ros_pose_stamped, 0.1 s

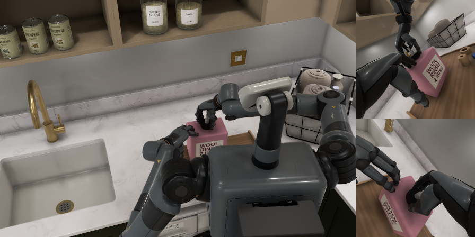R 579 93 1100, -2 0 -100, 79 61 -1, 43, tips 15 18 124, 26 76 125, 6 78 125, -13 41 58. L 495 177 1059, 42 -31 -85, -68 51 -53, 96, tips 17 13 122, 29 -103 124, 6 -107 125, -18 -107 121. Camera -619 228 2108, 78 -1 -63, -4 -100 -3
right_pose: {position: {x: 0.5785, y: 0.0935, z: 1.1001}, orientation: {x: -0.441, y: -0.898, z: 0.003, w: 0.009}}
right_gripper: {position: 0.0429}
right_thumb: {thumb_x: 0.0151, thumb_y: 0.0176, thumb_z: 0.1235}
right_index: {index_x: 0.0262, index_y: 0.0762, index_z: 0.1247}
right_middle: {middle_x: 0.0056, middle_y: 0.0776, middle_z: 0.1245}
right_ring: {ring_x: -0.0134, ring_y: 0.0414, ring_z: 0.0582}
left_pose: {position: {x: 0.4953, y: 0.1770, z: 1.0592}, orientation: {x: -0.429, y: 0.861, z: -0.244, w: 0.123}}
left_gripper: {position: 0.0960}
left_thumb: {thumb_x: 0.0169, thumb_y: 0.0130, thumb_z: 0.1218}
left_index: {index_x: 0.0288, index_y: -0.1033, index_z: 0.1242}
left_middle: {middle_x: 0.0056, middle_y: -0.1067, middle_z: 0.1245}
left_ring: {ring_x: -0.0180, ring_y: -0.1070, ring_z: 0.1210}

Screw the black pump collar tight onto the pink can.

right_pose: {position: {x: 0.5803, y: 0.0961, z: 1.0980}, orientation: {x: -0.634, y: -0.773, z: 0.007, w: 0.010}}
right_gripper: {position: 0.0281}
right_thumb: {thumb_x: 0.0211, thumb_y: 0.0591, thumb_z: 0.1085}
right_index: {index_x: 0.0242, index_y: 0.0535, index_z: 0.1189}
right_middle: {middle_x: 0.0056, middle_y: 0.0545, middle_z: 0.1173}
right_ring: {ring_x: -0.0134, ring_y: 0.0423, ring_z: 0.0564}
left_pose: {position: {x: 0.4950, y: 0.1783, z: 1.0509}, orientation: {x: -0.430, y: 0.865, z: -0.231, w: 0.116}}
left_gripper: {position: 0.0866}
left_thumb: {thumb_x: 0.0168, thumb_y: 0.0126, thumb_z: 0.1220}
left_index: {index_x: 0.0278, index_y: -0.0910, index_z: 0.1271}
left_middle: {middle_x: 0.0056, middle_y: -0.1054, middle_z: 0.1250}
